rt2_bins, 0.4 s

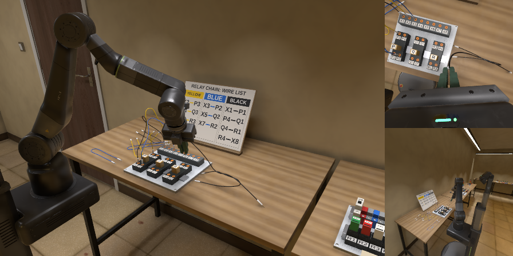R 378 -400 173, 36 12 -92, 34 -94 1, 5. Base. Camera -372 -1022 677, 73 56 -39, 59 -80 -5

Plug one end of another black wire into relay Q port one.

0 122 207 94 142 91 128 255 128 128 128
